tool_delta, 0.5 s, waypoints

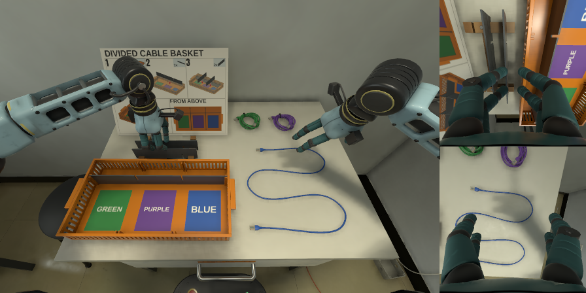R 277 394 337, 4 94 33, 98 -9 16, 112, tips 19 -66 131, 19 66 131, -19 66 131, -19 -66 131. L -184 453 369, 0 100 -1, 0 -1 -100, 16, tips 19 16 131, 19 -16 132, -19 -16 131, -19 16 131. Base. Head 0 52. Camera 1320, 0 79 62, 100 0 0

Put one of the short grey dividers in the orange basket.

R499500499500500500500t500500500i500500500m500500500r500500500 L500484554501499499501i500500500m500500500r500500500 B500500500 E500500
